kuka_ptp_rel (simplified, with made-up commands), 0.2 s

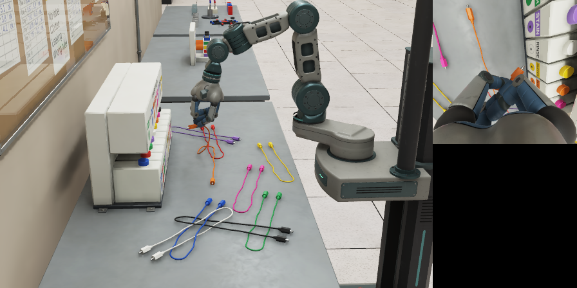R joints 42 -42 1 117 -2 49 59, 551 -104 143, 22 2 -97, 52 -85 10, 0, tips 0 4 148, -23 0 94, 0 19 156, 14 0 121. Torso joints 578. Base. Camera 565 1698 789, -3 -93 -37, -100 4 -1

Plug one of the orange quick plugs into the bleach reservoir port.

PTP_REL {A1 1.25, A2 4.18, A3 2.35, A4 1.76, A5 -0.23, A6 -5.27, A7 12.07}
